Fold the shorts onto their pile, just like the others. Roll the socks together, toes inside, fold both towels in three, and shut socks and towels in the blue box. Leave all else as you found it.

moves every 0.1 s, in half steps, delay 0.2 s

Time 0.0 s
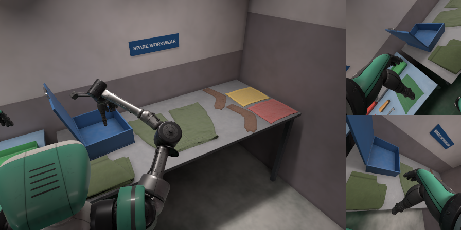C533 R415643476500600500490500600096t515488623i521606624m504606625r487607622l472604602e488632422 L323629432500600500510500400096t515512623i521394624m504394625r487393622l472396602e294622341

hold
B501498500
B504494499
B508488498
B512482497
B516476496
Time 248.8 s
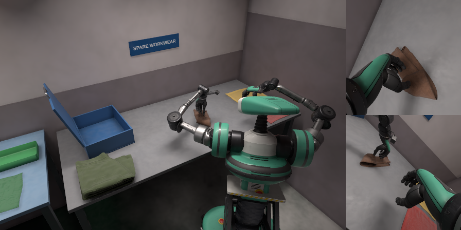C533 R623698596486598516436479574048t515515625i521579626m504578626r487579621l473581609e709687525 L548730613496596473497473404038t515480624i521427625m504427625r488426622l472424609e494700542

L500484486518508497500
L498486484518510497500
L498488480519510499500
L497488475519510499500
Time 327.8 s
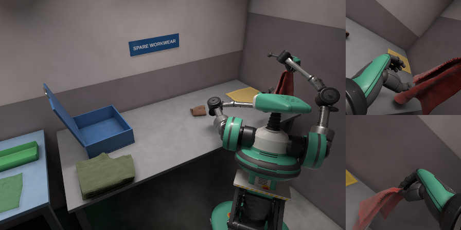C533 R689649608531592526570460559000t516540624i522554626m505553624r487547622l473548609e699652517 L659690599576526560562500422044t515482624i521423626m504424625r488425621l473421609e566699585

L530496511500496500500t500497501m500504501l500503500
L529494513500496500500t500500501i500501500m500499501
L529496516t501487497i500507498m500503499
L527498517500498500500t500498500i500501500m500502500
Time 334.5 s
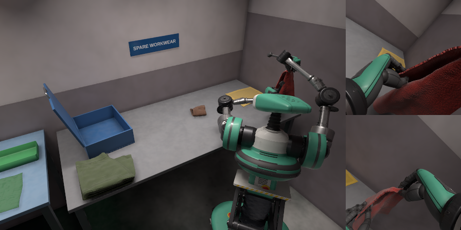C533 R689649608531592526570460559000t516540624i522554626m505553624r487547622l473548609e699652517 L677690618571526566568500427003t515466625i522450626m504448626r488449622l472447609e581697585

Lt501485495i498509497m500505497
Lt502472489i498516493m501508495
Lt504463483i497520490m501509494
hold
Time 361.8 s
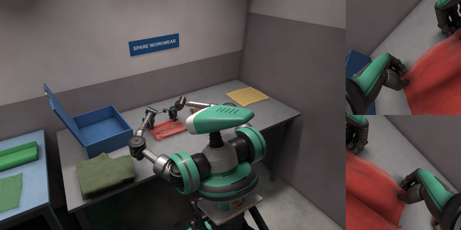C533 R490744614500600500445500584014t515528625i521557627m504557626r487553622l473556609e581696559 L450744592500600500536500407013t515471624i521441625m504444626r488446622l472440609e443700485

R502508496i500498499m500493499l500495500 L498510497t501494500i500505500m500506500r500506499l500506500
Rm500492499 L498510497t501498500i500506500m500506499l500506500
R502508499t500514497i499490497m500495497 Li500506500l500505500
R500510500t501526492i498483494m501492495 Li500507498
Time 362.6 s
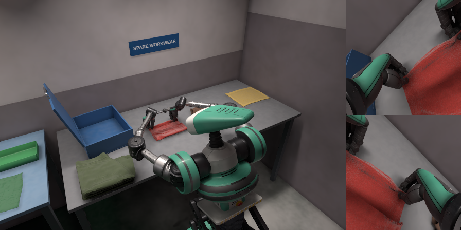C533 R490744614500600500445500584003t515532624i520550625m504550625r487547622l472549609e582696559 L451744591500600500536500407003t515467625i521449625m503450627r488453621l472451610e442700485

Ri499480491
Rt504535485 Lm499512494
Rm500488494
hold
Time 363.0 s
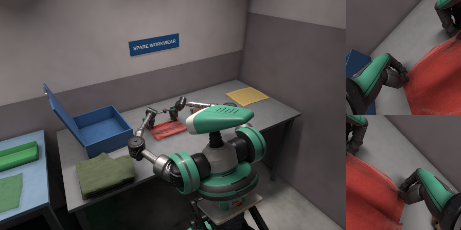C533 R490744614499600500445500584003t515532624i520549625m505550626r487547622l472549609e582696559 L450744591500600500536500407001t515466624i521449625m507450626r488453621l472451610e442700485

Ri498480490
R503506500 L500506500
R503492498504500502500 L500492497503500500500
R505476494508500504500i497480490 L503476493507500503500
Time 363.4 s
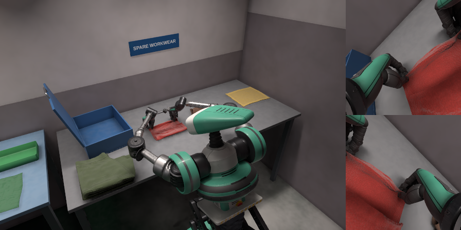C533 R490744614499600500445500584002t516532624i522550625m503549626r487547622l472549609e582696559 L450744591500600500536500407001t516466624i521450625m508450627r488453621l472451610e442700485

R506462488509500506500t503535484 L506464488511500505500i498518492
R508456484510500507500 L507456485512498506500
R510460483512500506500 L509460481513500505500
R508466484512500506500 L507466483512500503500t504466484
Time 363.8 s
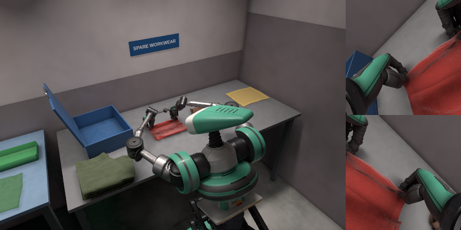C533 R491738612496600506445493584002t516533624i521550626m503550626r487547622l472549609e587693560 L451738590497600506536507407001t516466625i521450626m508451627r488453621l472451610e439698481

R506480488506500505500 L505478489i498518491
L502490496503500500500
hold
hold
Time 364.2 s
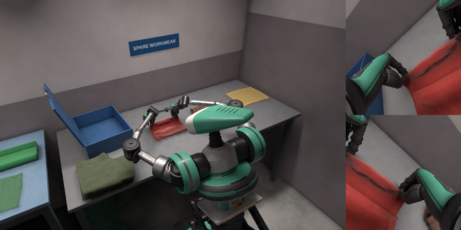C533 R492733610492599511446486583002t516533624i521550626m503550626r487547622l472549609e592691560 L452733587495599512536513408000t516466624i521450626m508450627r488453621l472451610e437697478

hold
R500498500
R502498499
R504494492503500500500 L504494492501500502500
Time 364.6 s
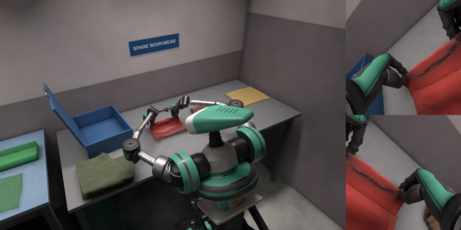C533 R492733610492599511446486583002t516533624i521550626m503550626r487547622l472549609e591692560 L452733588495599512536513408000t516465624i521450626m508450627r488453621l472451610e437697478

R507488485507500503500 L507490485505500504500
R512482479509500506500 L511484477510500503500
R516480471510500507500 L515484470512500503500
R520486463510500507500 L519486462513500505500e480496465
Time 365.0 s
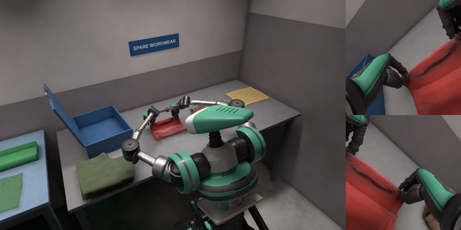C533 R493731608490598515446482582002t516533624i521550626m503550626r487547622l472549609e595691560 L453731585493599516536517408000t516465624i521449626m508450627r488453621l472451610e435697475

R521492458512500506500 L521492458513500505500e479496461
R523496457513500508500 L523496457513500505500
R522498455513500508500 L522498455513500505500
R525506455513500508500 L523506454513500505500
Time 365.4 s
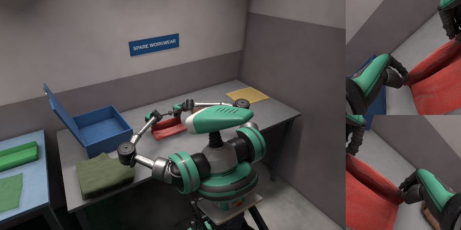C533 R497729600485596523447472580002t516533624i521551626m503550626r487547622l472549609e603690560 L457729578490596525535527410000t516465624i521449626m508450627r488453621l472451610e431697467

R525514455513500508500 L522512455513500505500
R521520458513500508500t504534485 L521522458513500505500
R519524462510500507500 L519524462513502505500
R516528467509500506500 L517528466511502505500
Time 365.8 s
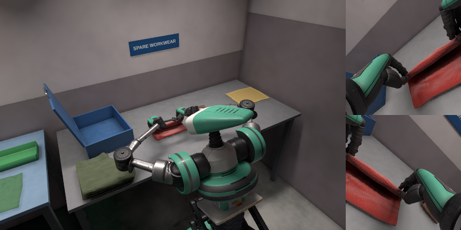C533 R502731591479592532450461577002t516534624i521551626m503550627r487547622l472549609e610693559 L462731569486593535534538414000t516465624i521449626m509450627r488453621l472451610e428700460

R513530473506500505500 L513526473510500503500e493510480
R510526480505500504500 L510526480
R508522487504500502500e504506499 L508522487504500502500
R504510492 L504512492
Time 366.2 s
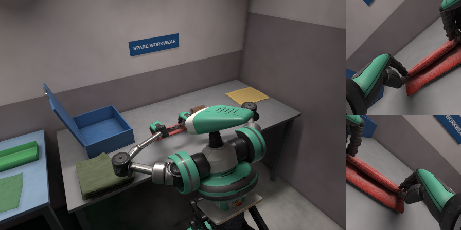C533 R504737586475590537451456575002t516534624i521552626m503550627r487547622l472549609e613697559 L464736564484590541533544416000t516465624i521449626m509450627r488453621l472451610e427702455

hold
hold
hold
hold
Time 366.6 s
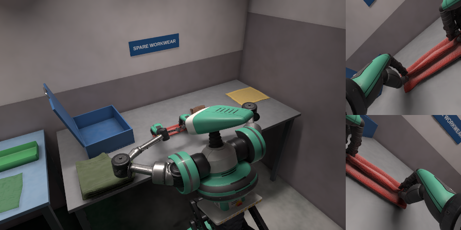C533 R505738585475589538451455575002t516534624i521552626m503550627r487547622l472549609e614696559 L465738563483589542532545417000t516465624i521449626m509450627r488453621l472451610e427703455

hold
R500500500492500496500t503530487i498481491m502490494r500502500l499502501 L500500500492500496500t503470487i498515493m496510494r500497501l500498500
R498502501483500490500t501514495i499497498m501504498r500507500l498508501 L498502501483500493500t501487495i500501498m496499497r500492501l498491501
R498502501481500487500t500494500i500514500m501513499r499524502l499520501 L498502501477500492500t499507500i499486501m497484499r499482501l498479501
R498502501480500485500t500486501i501519500m501523501r499523500l500522500 L500502503477500492500t499514500i498482500m500481499r500481500l500481500
R500502500478500486500t500483501i500519499m501518499r500516500l501514499 L501502502476500490500t499518501i498483500m500484499l501487499
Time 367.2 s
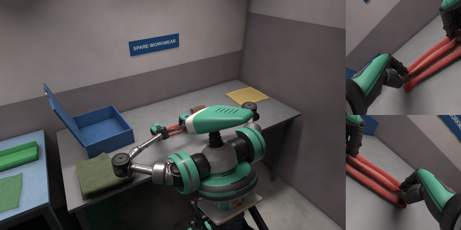C533 R505738585479593531449462578004t515535624i521554626m503554626r487552622l471554610e612695559 L465738563486593535534538414002t516464624i524447626m504447626r488448622l471445610e427702457

R498500501478500486500t500490500i500510499m501509499r501506498l502507499 L498502501476500490500t500510500i499489499m500490499r501491499l501493499
R500500503478500486500t500497500l501503499 L498500501474500491500t500503500i499495500m500496500r500494500l501495499
R500500503477500485500t500501500m500499500 L500500503474500491500i500499500r500496500
R500500503477500485500i500499500 L500500503473500490500
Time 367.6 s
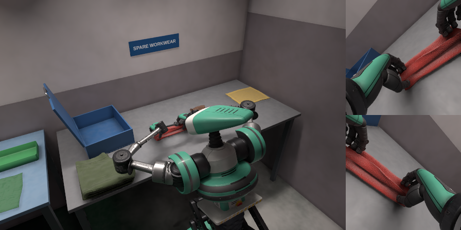C533 R505739585488598517447479582038t515520624i521573625m504573625r487573622l472573610e609692559 L465739562493598519535520409036t515479624i521428625m504428625r488430622l471427610e428699460

R498498501476500483500 L498500504473500490500e513484528
R498498501476500483500 L500500503473500490500
R497500500477500485500 L500500500473500490500
R501502494483500490500 L504500495481500494500
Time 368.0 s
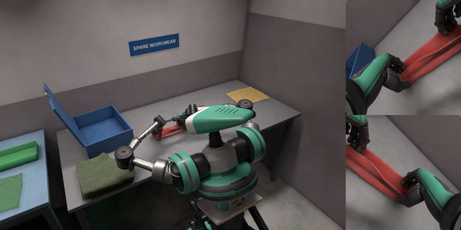C533 R505739585500600500445500584036t515521624i521572625m504572625r488573621l472575609e604690560 L465740562500600500536500407037t515479624i521428626m504428625r488427622l472425609e431697466

R505500487491500494500 L506498488490500497500
R512498479496500498500 L511498477496500498500
R515496472497500500500 L515498472496500498500
R518498467 L516500467
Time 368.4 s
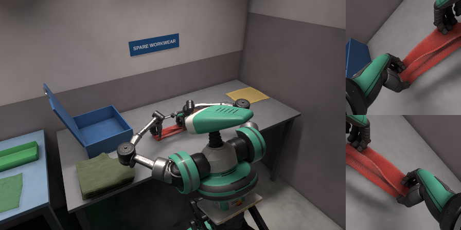C533 R506740583507599490446512583036t515522624i521572625m504572625r488573621l472575609e602690560 L466740560504599488536488407037t515479624i521427626m504428625r488427622l472425609e431696468

R519500464 L519498464500500500500
R519498462503500500500 L519498462503500500500
R519494462504500502500 L519494462506500501500
R516490467505500504500 L516490467507500503500e491490474
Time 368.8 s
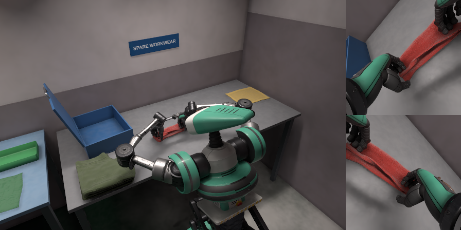C533 R510739575506599490446512583036t515522624i521572625m504572625r488573621l472575609e606690559 L470739553504599488536487407037t515479624i521427626m504428625r488427622l472425609e430696464

R513482476507500503500 L513482476507500503500
R509470481507500503500 L508468484507500503500
R508460487506500505500 L507460485507500503500
R506454491505500504500e513478493 L505454489507500503500
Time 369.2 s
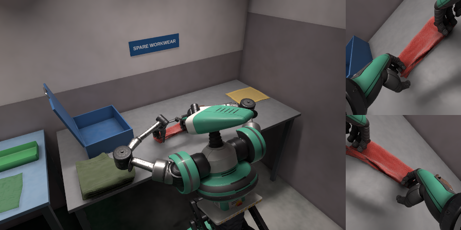C533 R512736570504600494446507584036t515522624i521572625m504572625r488573621l472575609e610689559 L473736548503600493536492407037t515479624i521428626m504428625r488427622l472425609e428695460

R503454493505500504500 L504454492504500502500
R500456497504500502500 L499456498504500502500
R498458501504500502500 L498458504504500502500
R497460507 L497460507
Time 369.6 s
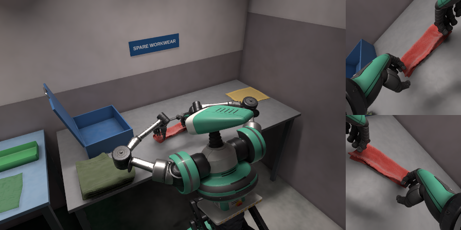C533 R513728569501600498446503584036t515522624i521572625m504572625r488573621l472575609e611685557 L473728546501600496536496407037t515479624i521428626m504428625r488427622l472425609e428692458

R496462508503500500500 L496460508503500500500
R494464512 L495464511503500500500e506480505
R494468512501500502500 L495468513
R494472512 L495472513
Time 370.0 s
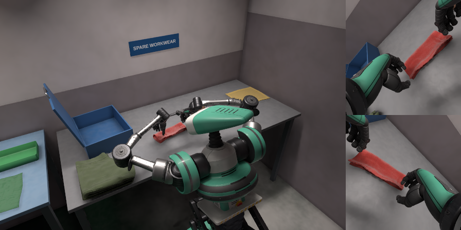C533 R512719570500600500446501584036t515522624i521572625m504572625r488573621l472575609e610682557 L472719548500600499536499407037t515479624i521428626m504428625r488427622l472425609e429689459

R495480511 L494482509
R497488507 L496488505
hold
hold
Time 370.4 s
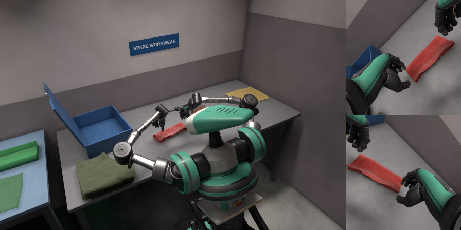C533 R511715573500600500446500584036t515522624i521572625m504572625r488573621l472575609e609681557 L471715550500600499536499407037t515479624i521428626m504428625r488427622l472425609e430687461

hold
B500498499
B501491496
B503480492
B504467487
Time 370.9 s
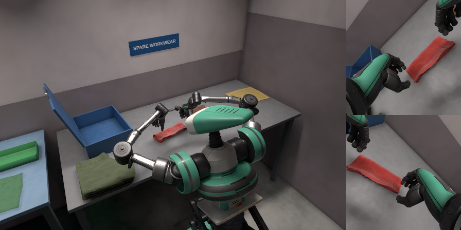C533 R511715573500600500446500584036t515522624i521572625m504572625r488573621l472575609e611681557 L472715550500600499536499407037t515479624i521428626m504428625r488427622l472425609e431687462

B505457482
B506448478
B507441475
B507435472
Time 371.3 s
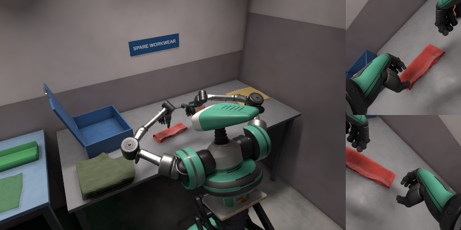C533 R529715582500600500449500586036t515522624i521572625m504572625r488573621l472575609e630681563 L488715562500600499532499405037t515479624i521428626m504428625r488427622l472425609e446687477

B507431470
B507429469
B508428469
B508430470
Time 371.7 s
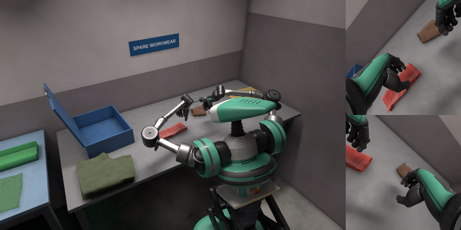C533 R568715601500600500457500590036t515522624i521572625m504572625r488573621l472575609e663681572 L525715584500600499523499403037t515479624i521428626m504428625r488427622l472425609e472687501

B508433471
B507438473
B506444476
B505452480
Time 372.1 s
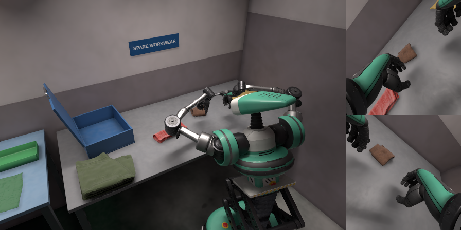C533 R605715615500600500465500594036t515522624i521572625m504572625r488573621l472575609e697681578 L561715601500600499515499401037t515479624i521428626m504428625r488427622l472425609e501687523

B504462484
B503473488
B502484493
R493498497
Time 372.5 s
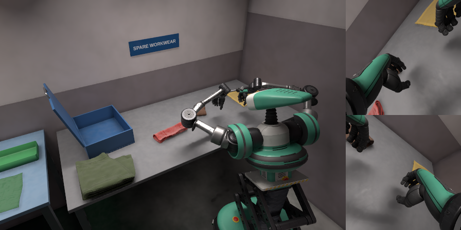C533 R626715621499600500469500595036t515522624i521572625m504572625r488573621l472575609e717681580 L582715609499600499511499401037t515479624i521428626m504428625r488427622l472425609e519687534

hold
hold
hold
hold
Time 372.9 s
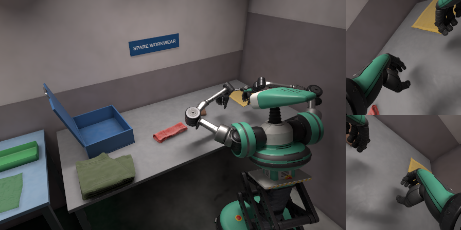C533 R629715622500600500470500595036t515522624i521572625m504572625r488573621l472575609e719681580 L584715611500600499510499401037t515479624i521428626m504428625r488427622l472425609e521687535

hold
hold
hold
R500500507500506500500t500496500i500504500m500504500r500504500l500504500
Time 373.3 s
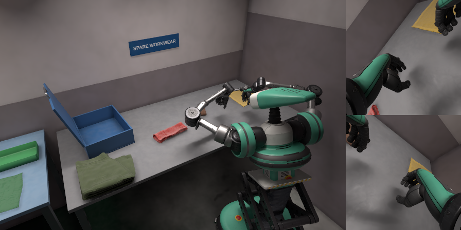C533 R629715622500600500470500595036t515522624i521572625m504572625r488573621l472575609e719681580 L585715611500600499510499401037t515479624i521428626m504428625r488427622l472425609e521687535

R500500517500512500500
R499500526502518499500
R499500533503524500500
R500502537504528499500
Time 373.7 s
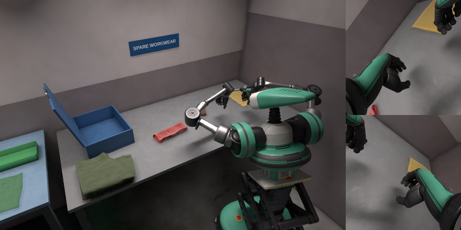C533 R629715624500600500475500597042t515518624i521575625m504576625r488576621l472578609e717680581 L584715611500600499510499401037t515479624i521428626m504428625r488427622l472425609e521687535

R502504540504532499500
R501506543502532499500
R501506543503534500500
R503510542503534500500
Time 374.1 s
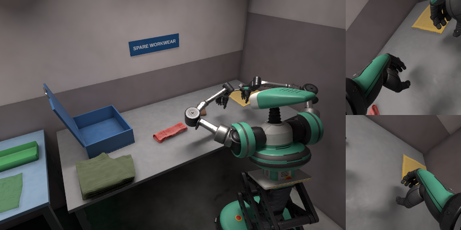C533 R629716632500600502495498600043t515518624i521576625m504576625r488577621l472578609e711679583 L584715611500600499510499401037t515479624i521428626m504428625r488427622l472425609e521687535

R505510541504532499500
R507512541503532498500
R507514541503532498500
R507516541503532500500
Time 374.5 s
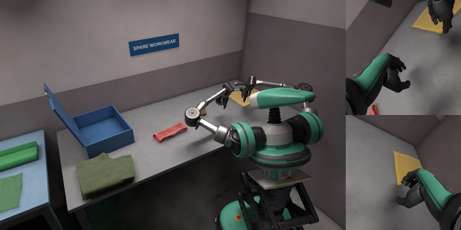C533 R629718641501600503518497598043t515518624i521576625m504576625r488577621l472578609e704679585 L584715611500600499510499401037t515479624i521428626m504428625r488427622l472425609e521687535

R509516540503532500500
R511518539504532499500
R509520540503532498500
R509522540503534498500
